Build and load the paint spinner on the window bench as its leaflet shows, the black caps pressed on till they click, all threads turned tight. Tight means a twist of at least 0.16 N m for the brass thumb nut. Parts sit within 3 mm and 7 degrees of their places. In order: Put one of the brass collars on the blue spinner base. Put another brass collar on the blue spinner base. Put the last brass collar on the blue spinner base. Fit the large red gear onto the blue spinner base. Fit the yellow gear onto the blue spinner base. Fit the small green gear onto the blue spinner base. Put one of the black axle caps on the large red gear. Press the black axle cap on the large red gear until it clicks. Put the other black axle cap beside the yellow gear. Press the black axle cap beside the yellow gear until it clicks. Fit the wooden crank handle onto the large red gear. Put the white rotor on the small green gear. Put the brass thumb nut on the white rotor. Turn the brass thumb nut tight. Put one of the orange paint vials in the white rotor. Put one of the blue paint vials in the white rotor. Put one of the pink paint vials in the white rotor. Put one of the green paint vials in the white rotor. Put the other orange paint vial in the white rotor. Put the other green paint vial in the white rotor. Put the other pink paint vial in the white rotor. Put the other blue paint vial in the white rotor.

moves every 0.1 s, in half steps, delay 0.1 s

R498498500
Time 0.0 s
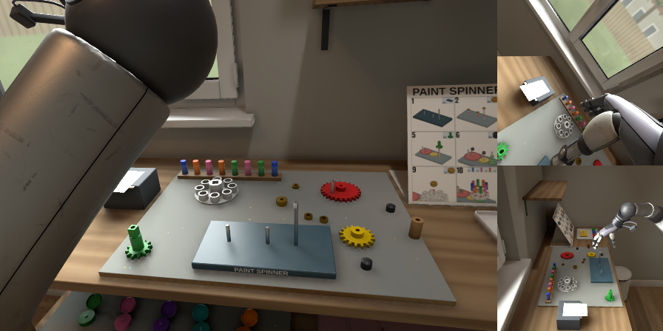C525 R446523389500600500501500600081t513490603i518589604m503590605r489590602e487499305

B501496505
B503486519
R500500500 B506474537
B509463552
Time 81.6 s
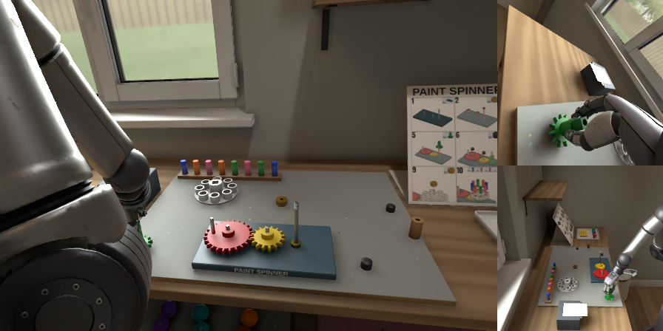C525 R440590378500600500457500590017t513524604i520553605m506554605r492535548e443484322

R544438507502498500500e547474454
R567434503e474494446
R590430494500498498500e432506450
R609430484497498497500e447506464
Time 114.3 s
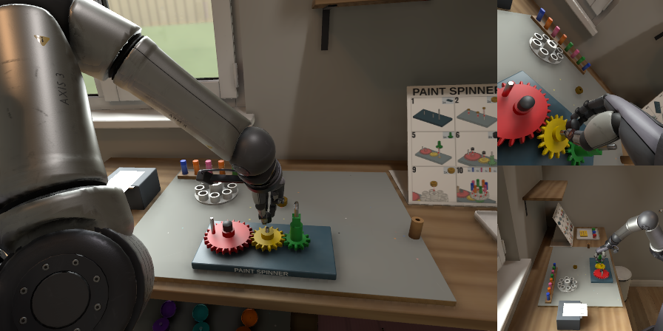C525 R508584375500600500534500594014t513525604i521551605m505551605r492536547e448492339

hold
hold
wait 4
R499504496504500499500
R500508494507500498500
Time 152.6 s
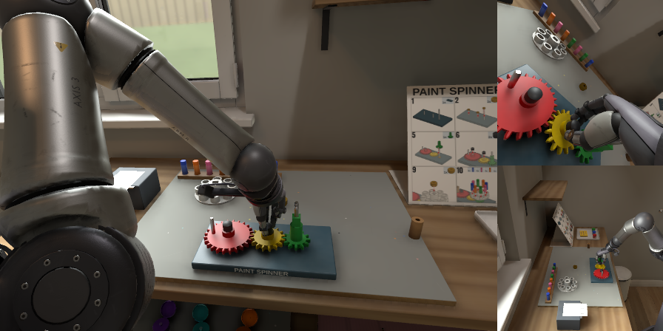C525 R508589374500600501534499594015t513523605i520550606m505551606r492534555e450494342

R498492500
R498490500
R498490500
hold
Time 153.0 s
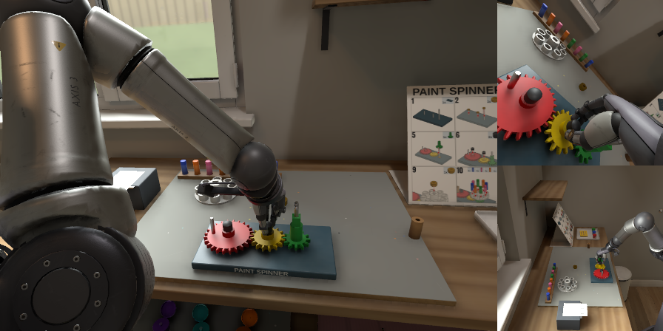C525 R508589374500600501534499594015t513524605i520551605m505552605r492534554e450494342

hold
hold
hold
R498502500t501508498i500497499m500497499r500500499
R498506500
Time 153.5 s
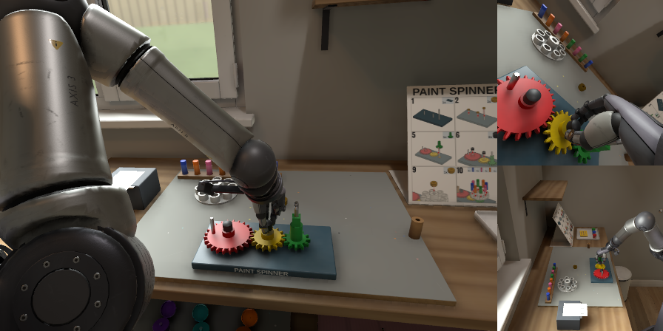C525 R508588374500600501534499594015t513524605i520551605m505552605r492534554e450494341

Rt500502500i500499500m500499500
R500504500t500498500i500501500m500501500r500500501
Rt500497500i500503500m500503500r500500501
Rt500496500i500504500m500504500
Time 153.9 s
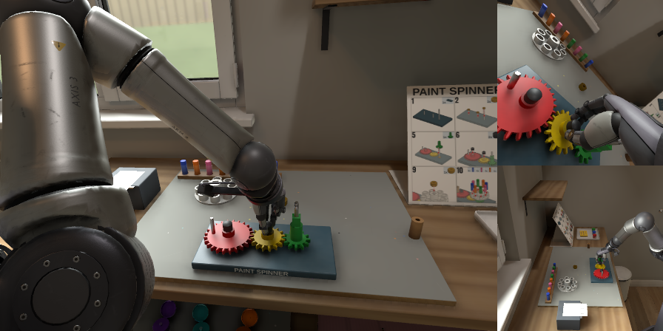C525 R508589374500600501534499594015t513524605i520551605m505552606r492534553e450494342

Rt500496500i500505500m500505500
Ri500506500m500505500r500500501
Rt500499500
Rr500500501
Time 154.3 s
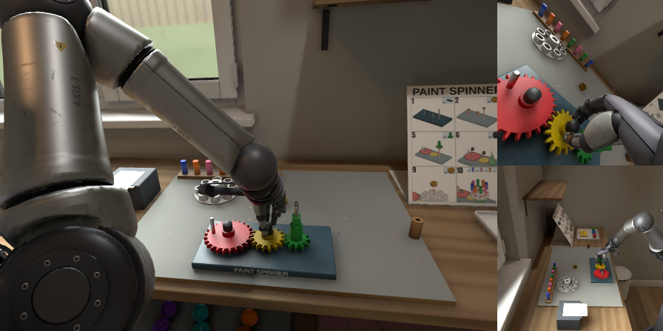C525 R508589374500600501534499594025t513519605i520556605m505557605r492534554e450494342

Rt500501500r500500501
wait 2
R497488497
R497478497t500503500i500497500m500497500
R499474498t500507499m500497499
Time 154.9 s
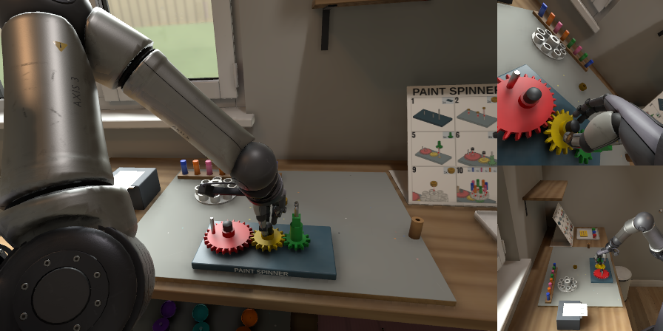C525 R508589374500600501534499594026t513520605i520559605m505559606r492534555e450494342

R499476498t500502500m500498500
R500484500
R498490500
R498494500t500499500
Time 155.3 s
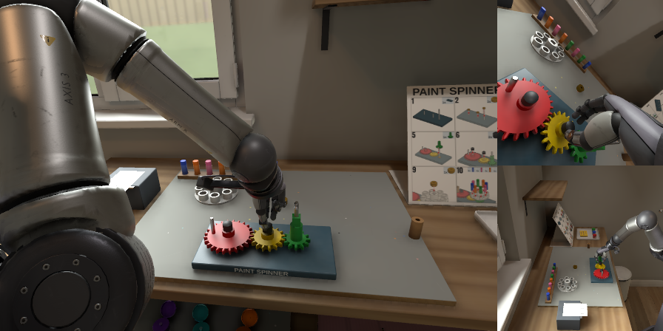C525 R508585374500600501534499594020t513523605i520556605m505556605r492534555e449492339

Rt500505500i500496500m500495500
Ri500495500
Rt500506500i500495500m500494500
Rt500505500i500495500m500495500
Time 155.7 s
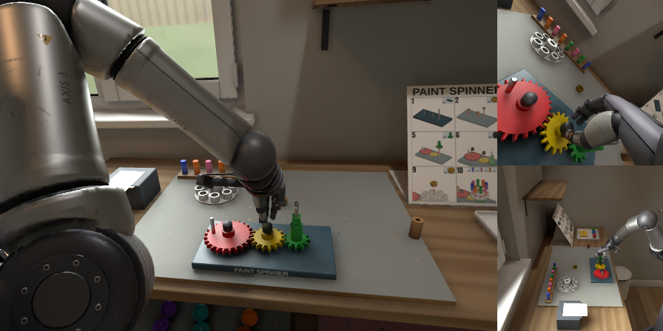C525 R508585374500600501534499594015t513526605i520553605m505553606r492534555e449492339

Rt501508498i499496499m500496498
Rt500502500i500497500m500498500
Ri500499500m500499500
R498502500
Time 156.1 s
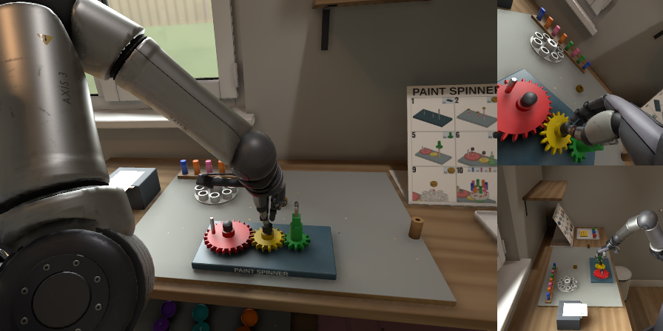C525 R508585374500600501534499594003t513532604i520548605m505548605r492534555e449492339

R498506500
R498510500
R498510500
hold
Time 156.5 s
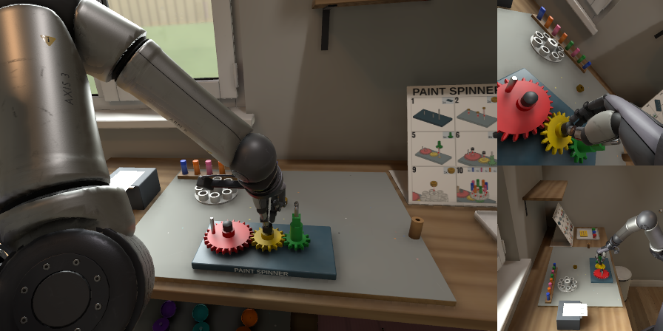C525 R508586374500600501534499594005t513531605i520548605m505548605r492534555e449492339

hold
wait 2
R499510498t500500499m500501501
R499514498
hold
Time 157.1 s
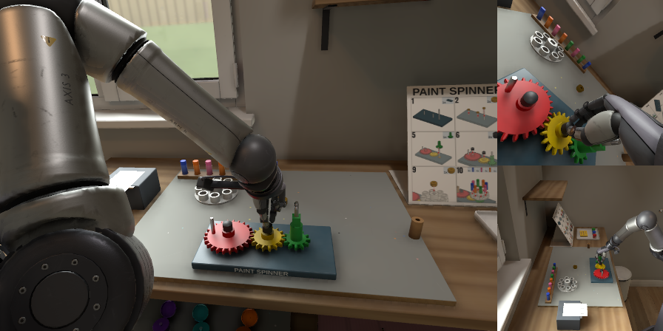C525 R508586374500600501534499594005t513530604i520548605m505547605r492534555e449492340

Rt500501500
R497512497498500501500t500504499i500498499m500499500
Rt501507498i499497499m500498500r500500499
Rr500500498
hold
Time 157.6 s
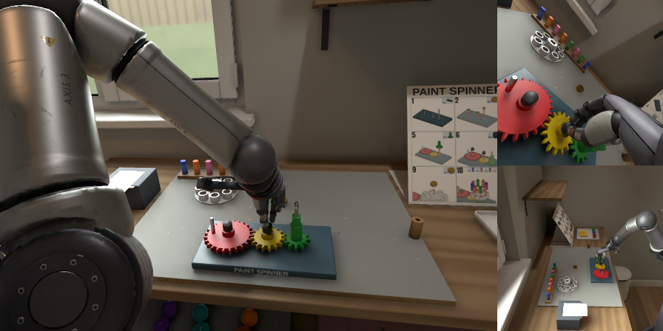C525 R508586374500600501534499594004t513530604i520546605m505548604r492534555e450493340

Rr500500498
R499516498
R499520498
Rr500501499
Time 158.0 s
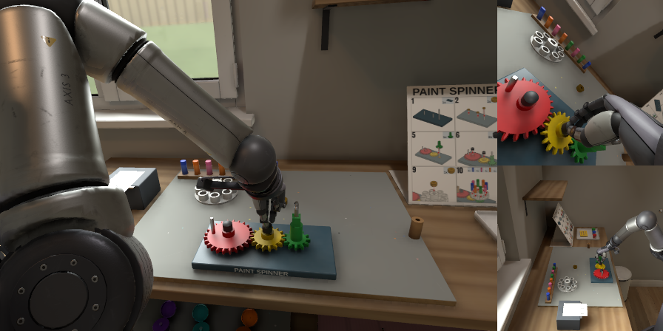C525 R508586374500600501534499594004t513531604i519546605m505548604r492534553e450493340

hold
hold
hold
R498522500
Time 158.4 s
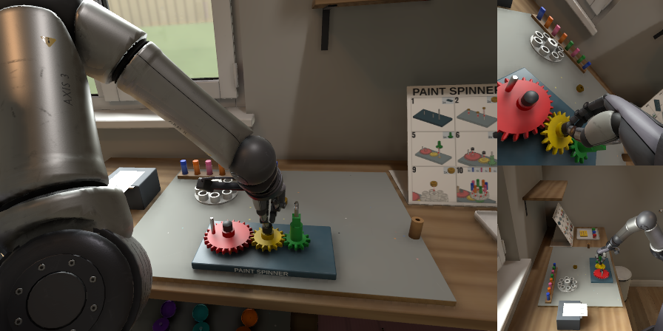C525 R508586374500600502534498594004t513531604i519546605m505548604r492535552e450493340

R498526500
hold
hold
hold
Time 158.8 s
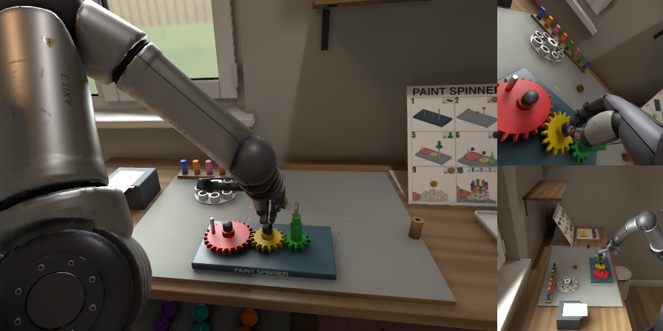C525 R508586374501600502534498594004t513530604i519546604m505548604r492535552e450493341

hold
R499516498m500498500
R499506498r500500499
R499498498
R497490497r500500498
R497490497t500501499i500502500m500501500r500499500
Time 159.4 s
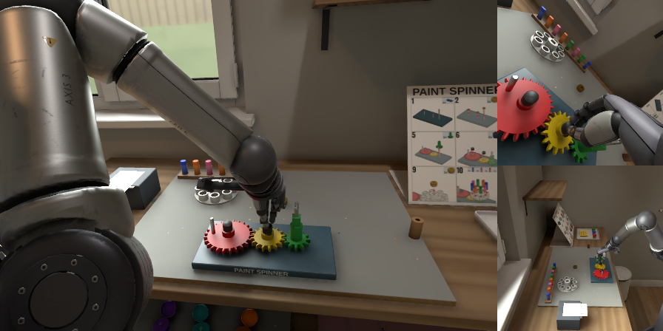C525 R508586374500600501534499594003t513531604i519546605m505548604r492535551e450493340

Rt499492501i501509501m500507501r500499503
Rt499486502i501513501m500511501r500499505
Rm500510501
hold
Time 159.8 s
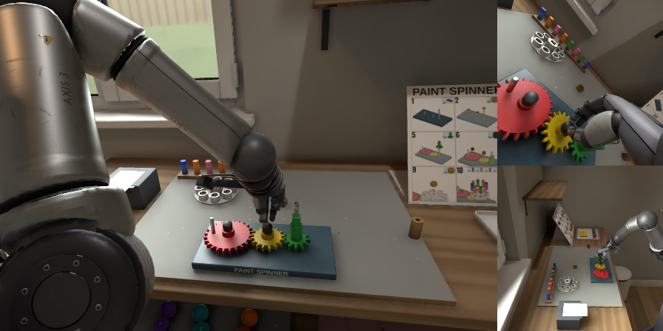C525 R508585374500600500534500594013t513527604i520553605m505553605r492534553e449492339

Rt500497500r500500501
hold
R498500500t500499500
R498510500
R500520500m500499500
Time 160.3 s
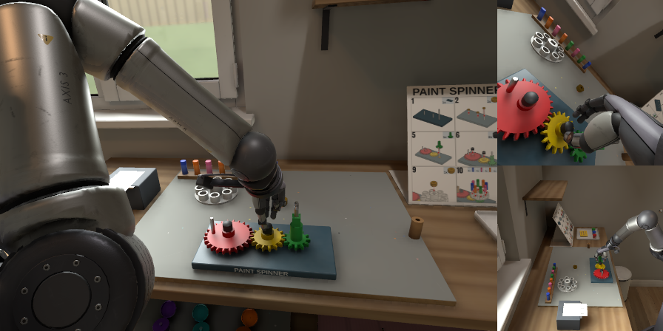C525 R508585374500600500534500594026t513521604i520558605m505559606r492534555e449492339

R500524500
R500522500
hold
hold
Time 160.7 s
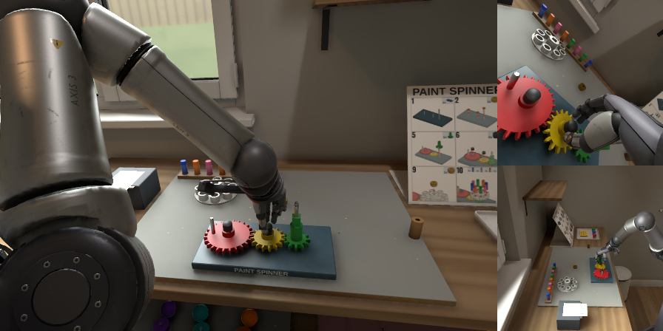C525 R508588374500600500534500594026t512520605i520558605m505558606r492534555e450494342

hold
Rt500505500i500496500m500495500
Ri500495500
Rt500505500i500495500m500494500
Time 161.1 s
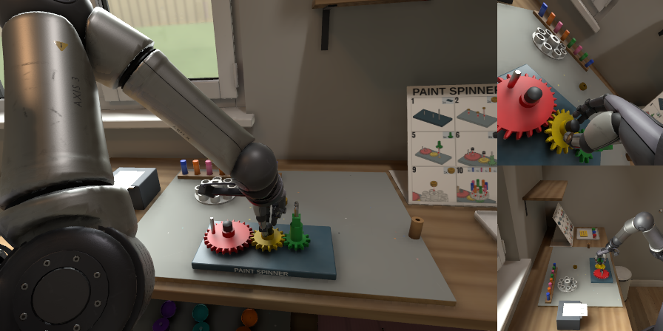C525 R508589374500600500534500594024t512521605i520558605m505557606r492534555e450494342

Rt500499500i500494500m500494500
Rt500499500i500495500m500494500
Ri500494500m500499500
Rt500504499i500499499m500498499
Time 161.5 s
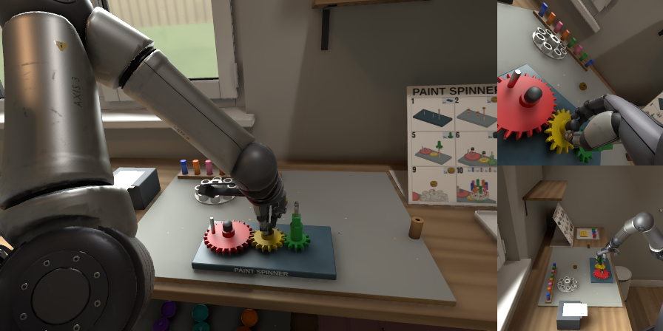C525 R508589374500600500534500594016t512523605i520552606m505551606r492534555e450494342

Rr500500499
hold
R496496499r500500498
R498492500i499499500
R498490500
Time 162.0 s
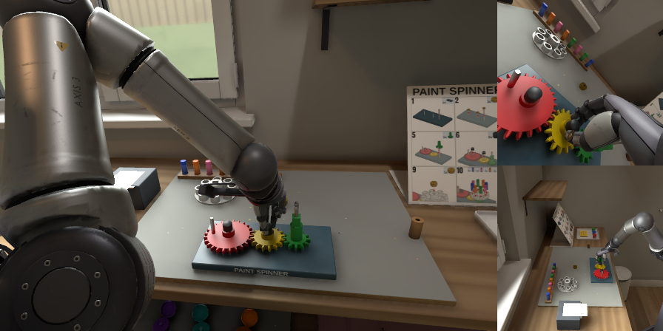C525 R508589374500600500534500594015t512523604i520552605m505551606r492534554e450494342

R498488500
hold
hold
hold
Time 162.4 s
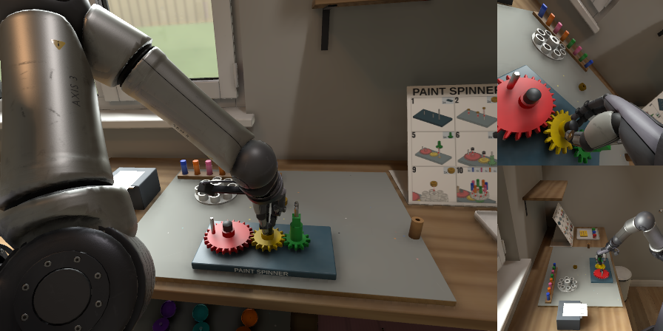C525 R508588374500600500534500594016t512523604i520552605m505551606r492534553e450493341

hold
Rt500501500i500499500m500499499
Rt500501500i500501500m500501500
Rt500499500i500502500m500502500
Rt500497500i500503500m500503500
Rt500496500i500504500m500504500
Rt500496500i500505500m500507500r500500501
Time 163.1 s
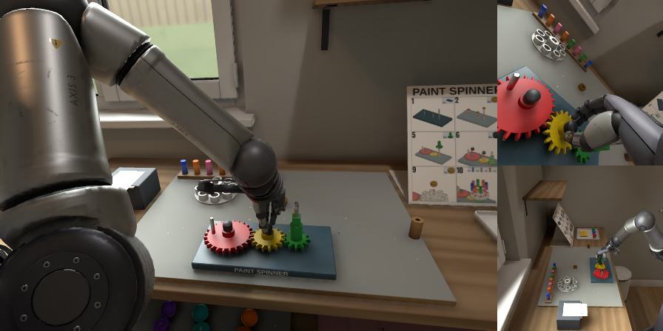C525 R508588374500600500534500594020t512521605i520554606m505553606r492534553e450493341

Rt500499500i500504500
Rm500503499r500500502
hold
hold
hold
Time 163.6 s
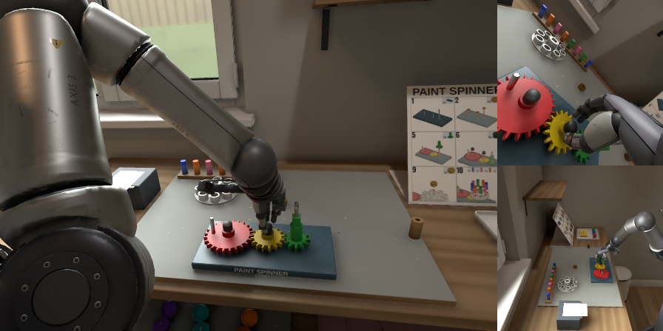C525 R508588374500600500534500594027t512519605i520558606m505559605r492534555e450493341

hold
R499476498t500497500i500504500m500503500
R502454499
R515426500
R533410500
R564412502
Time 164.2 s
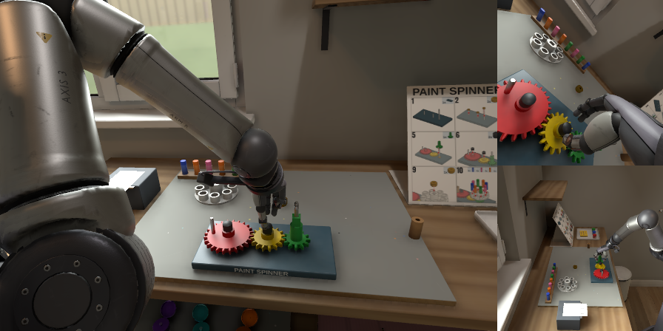C525 R508583374500600500534500594032t512517605i520562606m505562605r492534555e449490337

R594422503
R619446503
R633468505e605502524
R639488504e616514531
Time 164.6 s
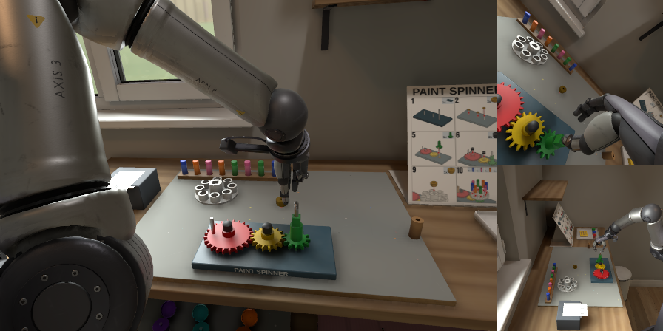C525 R521570375500600500534500594033t512517605i520562606m505562605r492534555e457486333

R641504505e622524533
R641516505e627534530
R639524504e628544526
R639532504e625552519
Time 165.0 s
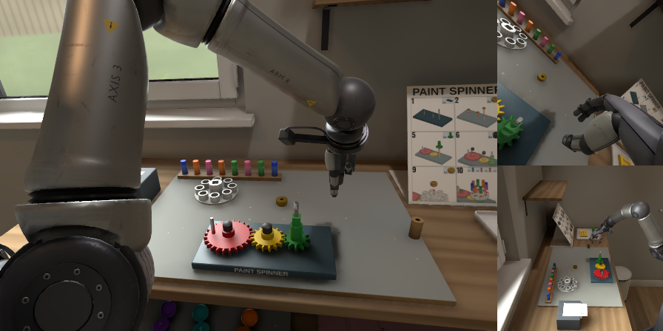C525 R540569375499600500534500594033t512517605i520562606m505562605r492534555e476489337

R637538504e624562515
R633544503e621572510
R629550504500500498500e616582505
R615552502e605584500
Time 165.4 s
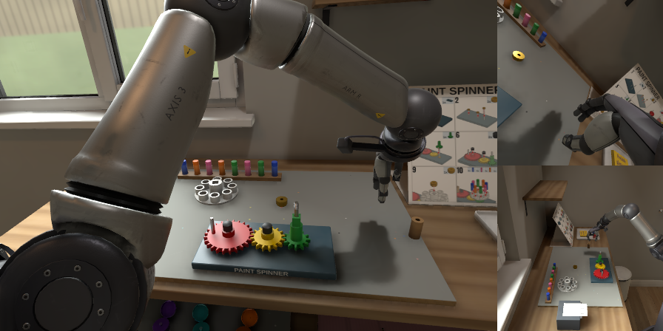C525 R565575376499600500534500594033t512517605i520562606m505562605r492534555e495498340

R600552503
R574548502
R551542503
R529528501
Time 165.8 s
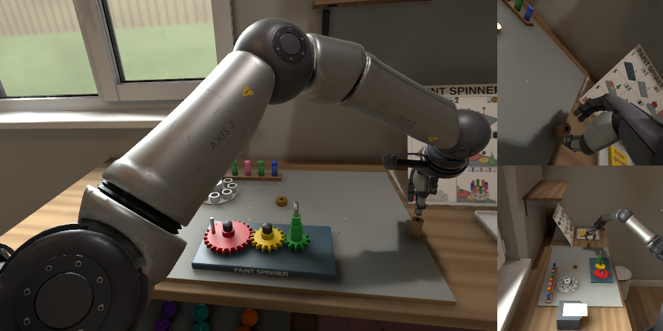C525 R581583376499600500534500594033t512517605i520562606m505562605r492534555e511510340

hold
hold
hold
hold
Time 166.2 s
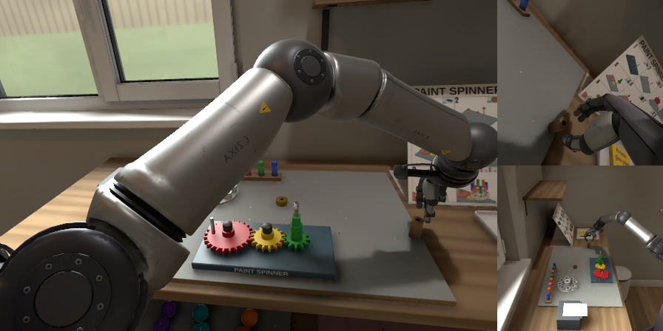C525 R586587376500600500534500594033t512517605i520562606m505562605r492534555e514514339

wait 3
R495514505
R489528510
R489538512
R489536510t501501500i500498500m500499500
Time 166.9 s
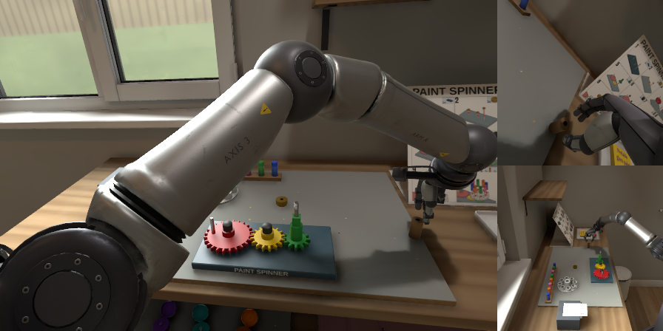C525 R586589377500600500534500594033t512517605i520562606m505562605r492534555e515515339

R492526506
R495516503
R496508501t500501500
hold
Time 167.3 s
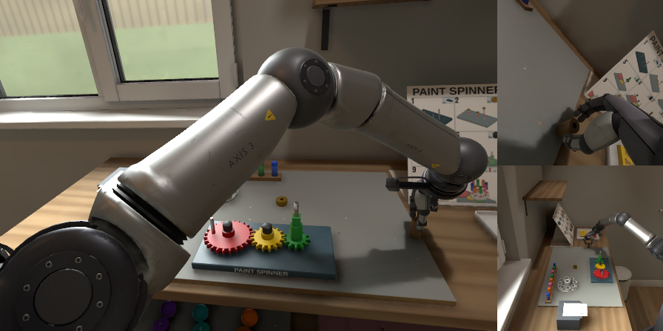C525 R585594378500600500534500594031t513517605i520561606m505561605r492534555e515517339

hold
Rt500504500i500495500m500496500
Rt500505500i500494500m500495500
Rt500505500i500494500m500495500
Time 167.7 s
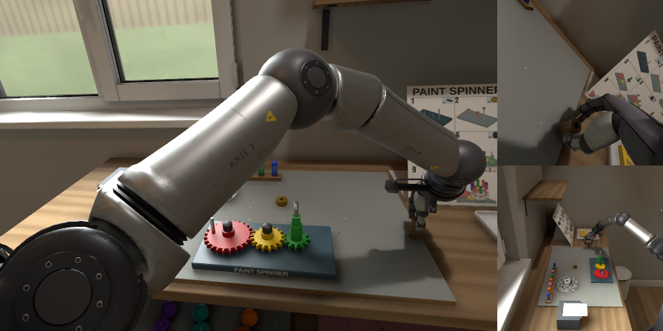C525 R585595379500600500534500594029t513519605i520560606m505560605r492534555e515517339

Rt500505500i500494500m500495500
Rt500504500i500494500m500495500
Rt500504500i500494500m500495500
Rt500501500i500498500m500499500
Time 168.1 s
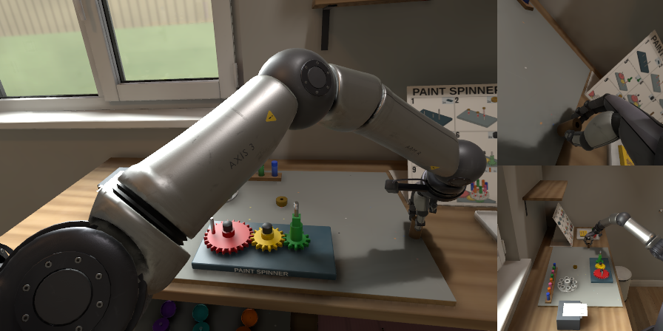C525 R585595379500600500534500594017t513524605i520553606m505554605r492534555e515517339

Rt500506498i499497499m500499499
Rt501511497i499496498m500497498r500500498
Rt501512496i499495498m500496498
Ri499494498m500495498r500500497
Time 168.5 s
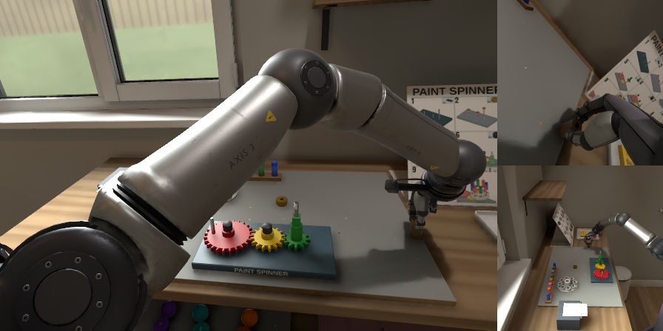C525 R585595379500600500534500594015t513524605i520551606m505553605r492534555e515517339

Rt501511497
Rr500500498
Rr500500498
hold
Rr500500498
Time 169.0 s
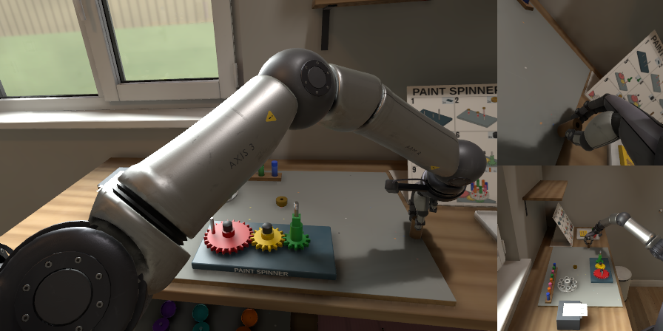C525 R585595379500600500534500594015t513525604i520551606m506553605r492534551e515517339

hold
R498496500r500500498
R492478500500498500500
R481460501
R458444504500496500500r500501499
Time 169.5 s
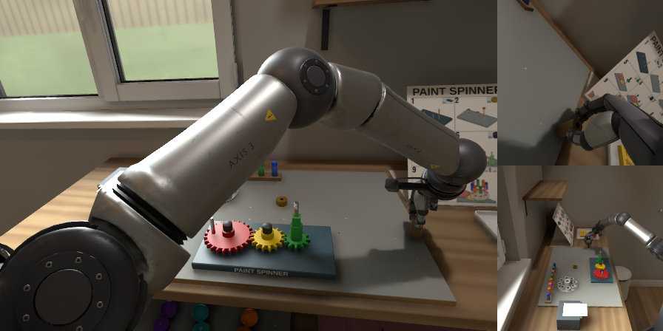C525 R584593379500600500533500594015t513525604i520551606m506553605r492534549e515516339

R430438507500494500500e441440512
R402440511500490500500e423430512
R383446514500488500500
R371452513500486500500r500501499
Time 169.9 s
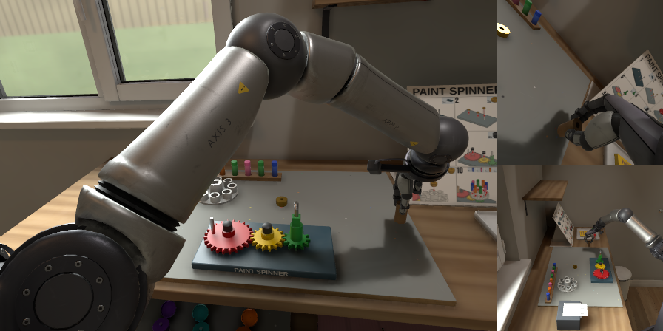C525 R576585380500600500531500595015t513525604i520551606m506553605r492535548e507508341

R365458513500484500500
R361464510500482500500e405438491
R361468510500480502500
R359472510500478502500
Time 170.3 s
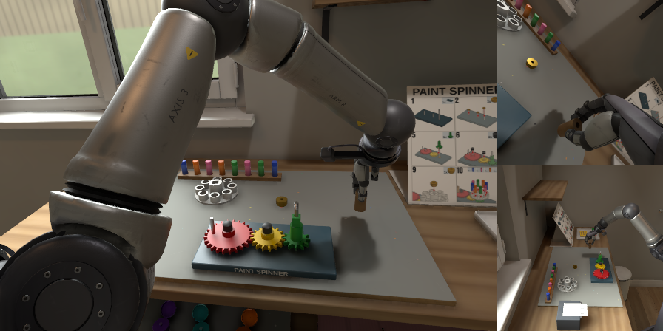C525 R553578383501600501522499598014t513525604i520551606m506553605r492536547e492496340

R359474510498476501500
R358476508498474500500e409464475
R358478506500472500500e412470474
R359482504500470500500e415474470
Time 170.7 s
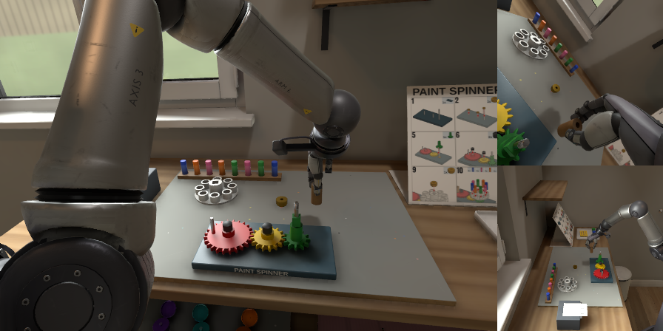C525 R531574385500600500509500600014t513525604i520551606m506553605r492536547e478488337

R359484502500468502500e418478467
R358488499500466502500e421482463
R358490497500466502500e423486460
R359494493500464500500e428488459
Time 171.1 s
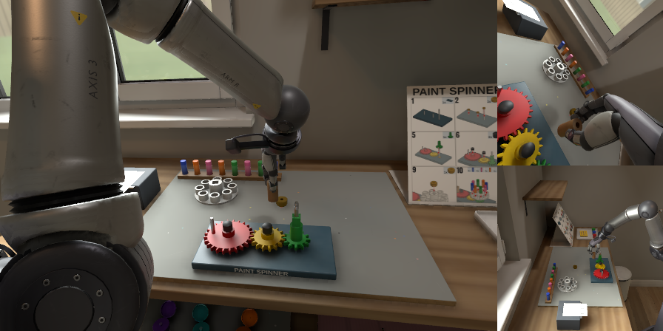C525 R509572385500600500492500600014t513525604i520551606m506553605r492536547e464485332

R363496486500464500500e433490456
R376502477500466500500e442492459
R394508469500470502500e454494462
R424516466500478502500
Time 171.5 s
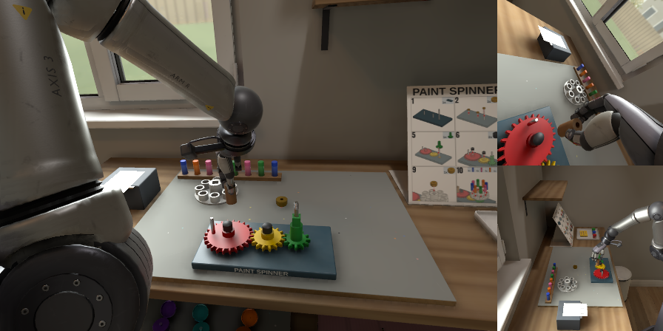C525 R490571384500600500475500597014t513525604i520551606m506553605r492536547e453483325

R453520467500486502500
R475516475500492500500
hold
hold
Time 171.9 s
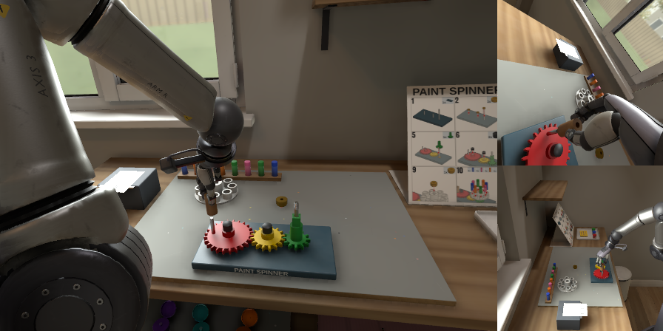C525 R480574379500600500465500594014t513525604i520551606m506553605r492536547e449482322

hold
R498500500
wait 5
R499504496503500503500
R500508494507500504500t502510498i499493498r500501500
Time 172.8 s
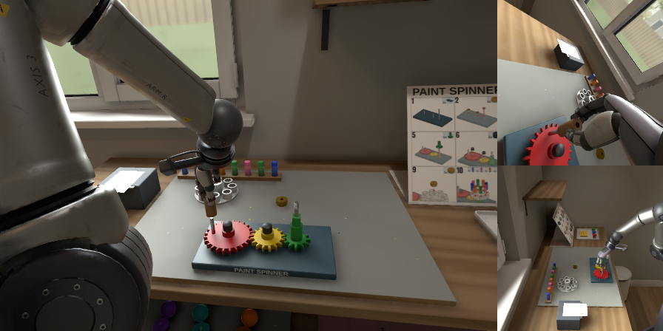C525 R480575379500600500465500594014t513525604i520551606m506553605r492536547e449482321

R500512494
R499512498503500503500
R498510500
R496512499
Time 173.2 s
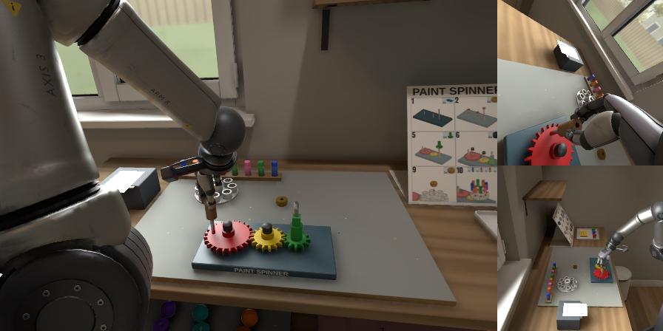C525 R480576378498600503465496594014t513525605i520551606m506553605r492537547e452482322

R498514500
R499516498
R499522498
R499528498
